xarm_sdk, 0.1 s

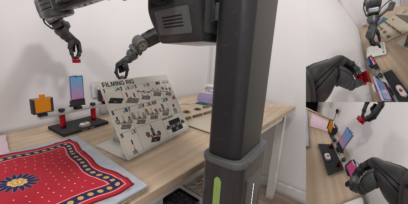R 562 -101 246, 0 1 -100, 85 53 0, 18, tips 13 22 105, 20 52 106, 5 54 105, -8 35 50, -18 34 45. L 661 103 353, 0 0 -100, -30 95 0, 9, tips 12 -29 104, 20 -50 105, 5 -51 105, -8 -36 48, -18 -35 44. Base. Camera -315 567 356, 68 -70 -22, -72 -70 1
right.set_servo_cartesian([561.9, -101.4, 245.9, 179.7, -0.2, 122.0])
right.set_gripper_position(193)
right.move_thumb(13.0, 22.2, 104.6)
right.move_index(20.1, 52.4, 105.7)
right.move_middle(5.4, 53.6, 104.9)
right.move_ring(-8.2, 35.3, 50.2)
right.move_little(-18.1, 34.2, 45.0)
left.set_servo_cartesian([661.2, 103.1, 353.1, 179.8, 0.2, -162.6])
left.set_gripper_position(96)
left.move_thumb(12.3, -28.8, 104.5)
left.move_index(19.9, -50.0, 104.6)
left.move_middle(5.2, -51.0, 105.2)
left.move_ring(-8.1, -35.7, 48.0)
left.move_little(-18.2, -34.8, 44.1)
base.move(0.0, 0.0, 0.0)

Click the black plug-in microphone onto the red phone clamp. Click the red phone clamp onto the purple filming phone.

right.set_servo_cartesian([563.3, -99.4, 245.1, 179.8, -0.2, 122.0])
right.set_gripper_position(33)
right.move_thumb(12.6, 28.6, 103.2)
right.move_index(20.0, 48.8, 105.2)
right.move_middle(5.3, 50.2, 103.5)
right.move_ring(-8.3, 35.4, 49.6)
right.move_little(-17.8, 33.9, 45.3)
left.set_servo_cartesian([662.8, 105.1, 351.8, 179.8, 0.1, -162.6])
left.set_gripper_position(0)
left.move_thumb(12.7, -34.8, 102.7)
left.move_index(19.4, -48.3, 104.5)
left.move_middle(5.0, -47.3, 103.1)
left.move_ring(-8.1, -35.8, 47.8)
left.move_little(-17.8, -34.4, 44.5)
